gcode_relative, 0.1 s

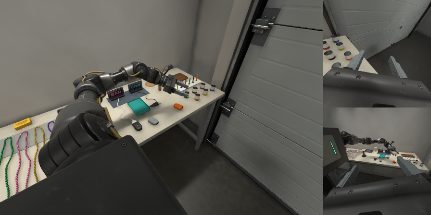R 488 -81 1137, -26 96 -7, 94 27 21, 110. L 575 477 956, 64 -68 -36, -73 -68 -3, 70. Camera 101 68 1369, 45 60 -66, 80 -60 0

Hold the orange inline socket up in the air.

T1 G91 G1 X0.0 Y-0.1 Z0.0
T2 G91 G1 X0.5 Y1.0 Z-7.6 A3.5 B1.6 C-1.0 S66.0
